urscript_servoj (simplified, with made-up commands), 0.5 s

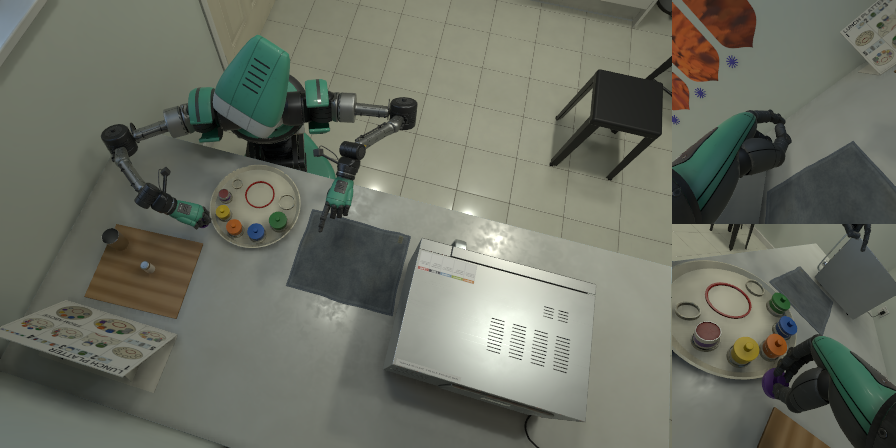R joints 119 76 -75 110 122 -79 -41, 503 -235 105, 2 1 -100, 21 98 1, 7, tips 15 36 124, 24 58 125, 6 58 125, -10 43 56, -22 42 51. L joints 137 77 -81 121 82 -55 31, 589 213 237, 43 -17 -88, -82 33 -47, 0, tips 33 -78 95, 29 -110 121, 5 -40 64, -10 -38 59, -22 -38 54. Torso joints 58. Base. Camera 1110 189 1522, -36 3 -93, 9 100 0
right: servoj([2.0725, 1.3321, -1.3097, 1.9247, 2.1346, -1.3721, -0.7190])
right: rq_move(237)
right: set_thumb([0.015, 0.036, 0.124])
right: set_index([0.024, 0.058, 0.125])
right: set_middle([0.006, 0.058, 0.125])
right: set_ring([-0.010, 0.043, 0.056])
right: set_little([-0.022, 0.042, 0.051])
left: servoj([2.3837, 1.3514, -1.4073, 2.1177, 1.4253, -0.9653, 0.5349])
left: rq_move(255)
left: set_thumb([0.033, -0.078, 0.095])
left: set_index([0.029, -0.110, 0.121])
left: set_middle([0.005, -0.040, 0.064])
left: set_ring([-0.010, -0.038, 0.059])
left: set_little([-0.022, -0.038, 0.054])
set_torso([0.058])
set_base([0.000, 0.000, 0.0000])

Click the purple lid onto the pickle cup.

right: servoj([2.1701, 1.3686, -1.3578, 2.1581, 2.3225, -1.4340, -0.8653])
right: rq_move(255)
right: set_thumb([0.016, 0.051, 0.118])
right: set_index([0.022, 0.052, 0.122])
right: set_middle([0.005, 0.050, 0.121])
right: set_little([-0.021, 0.042, 0.051])
left: servoj([2.3937, 1.3496, -1.3996, 2.1162, 1.4320, -0.9751, 0.5337])
left: set_middle([0.005, -0.040, 0.063])
set_torso([0.055])
